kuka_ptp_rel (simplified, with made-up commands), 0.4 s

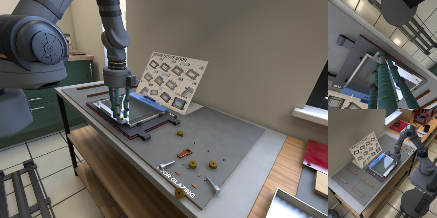R joints 37 -58 30 136 -3 17 117, 432 0 63, 0 0 -100, -98 19 1, 34. Torso joints 787. Base. Camera 123 -526 385, 67 61 -43, 69 -72 7

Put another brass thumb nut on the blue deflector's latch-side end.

PTP_REL {A1 3.15, A2 4.56, A3 -2.78, A4 -6.39, A5 -3.31, A6 10.66, A7 -27.85}
GRIP(37.5)
